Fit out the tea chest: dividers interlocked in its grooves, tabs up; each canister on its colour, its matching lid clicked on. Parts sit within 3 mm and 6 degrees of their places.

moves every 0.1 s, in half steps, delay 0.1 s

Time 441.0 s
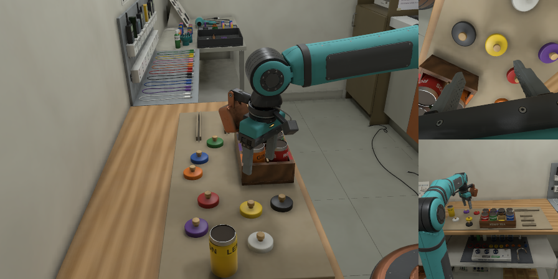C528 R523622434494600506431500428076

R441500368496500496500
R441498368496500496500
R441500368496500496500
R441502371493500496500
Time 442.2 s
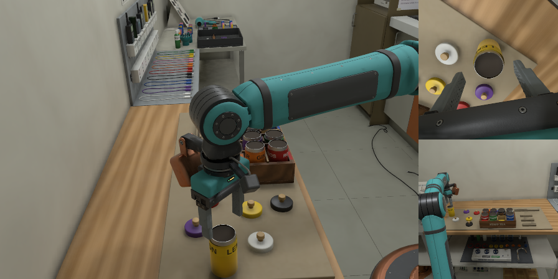C528 R502625389500600501431501428076

hold
hold
hold
R501496504
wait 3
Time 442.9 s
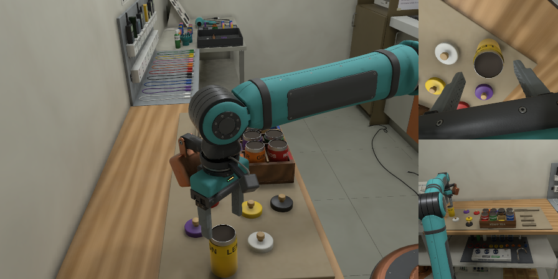C528 R502625389500600501431500428076

hold
R501514501
R501532501
R501540501
R503536503
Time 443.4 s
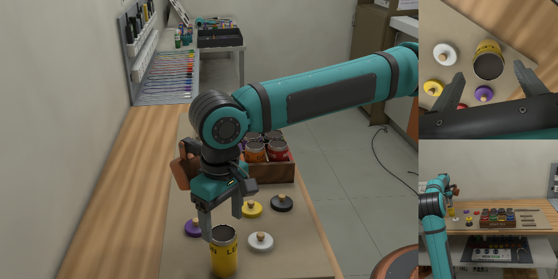C528 R502628389500600501431501428076

R504522502
R504510502499500501500
hold
R501498501499500501460
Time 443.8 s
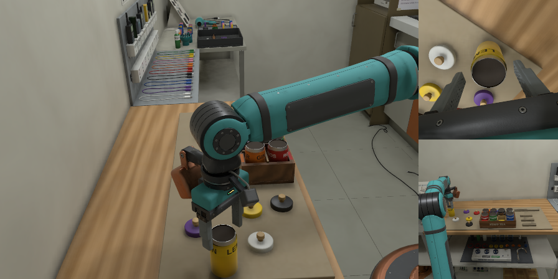C528 R502632389500600500431500428076

R501496501500500500460
R501496501500500500460
R503498500500500500460
R503498500500500500490
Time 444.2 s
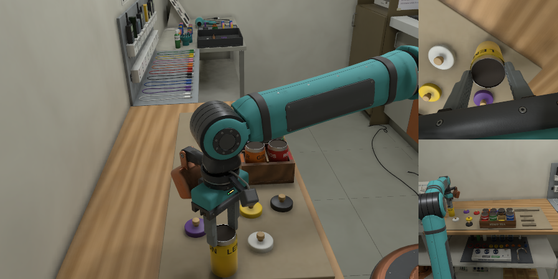C528 R502632389500600500431500428051

R503498500500500500490
R503498500500500500490
hold
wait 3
R503476503
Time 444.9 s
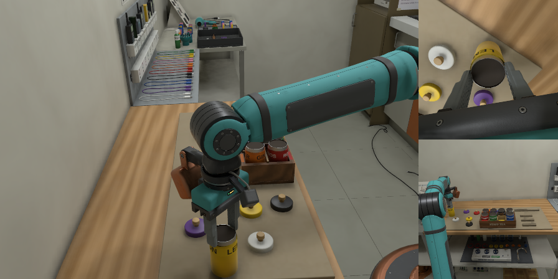C528 R502632389500600501431500427051

R505450509
R511418529
R519398551
R529398580
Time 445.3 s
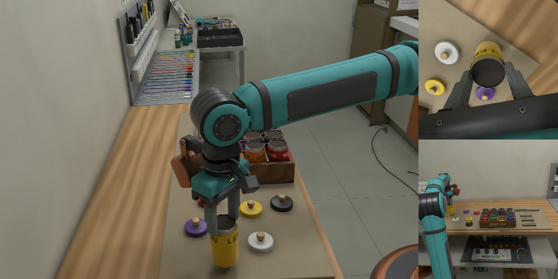C528 R503622392500600500431500428051

R537410600
R542426617
R546442624
R546452630
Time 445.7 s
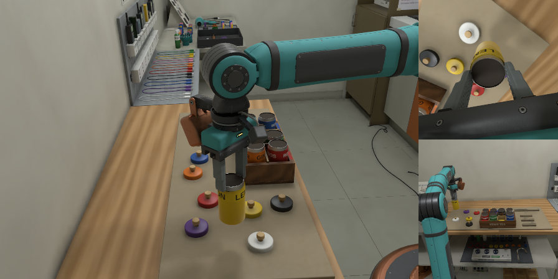C528 R508610407500600500431500428051

R549462633
R548468634
R549474636
R549478638
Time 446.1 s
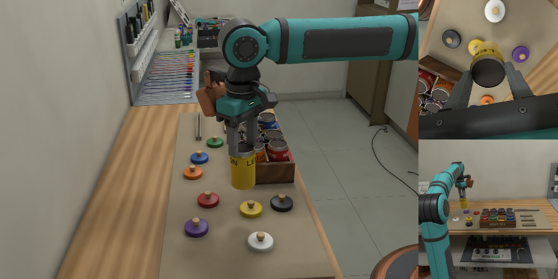C528 R515604429500600500431500428051

R549480638
R549486638
R549488638
R549490638
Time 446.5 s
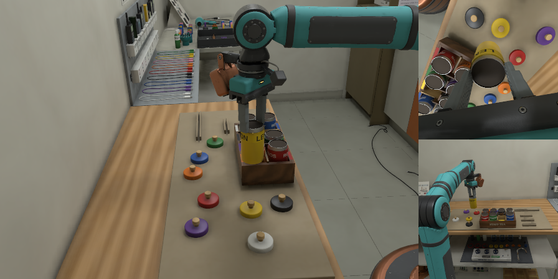C528 R524601454500600500431500428051

R549492638
R549494638
R549496638503500500500
R549498638
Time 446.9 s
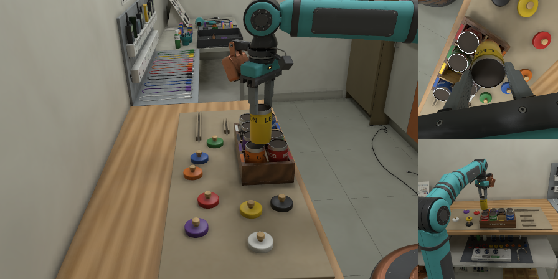C528 R532601477500600500431500428051

R549500636
R545504626
R538506610
R529508583
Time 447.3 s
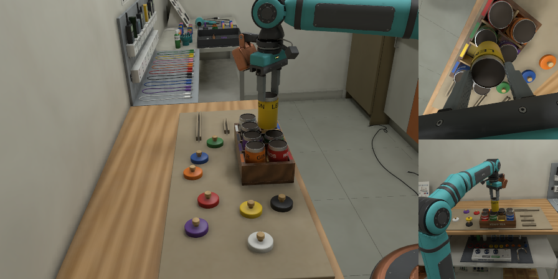C528 R538601495500600500431500428051

R520510556
R512508530
hold
hold
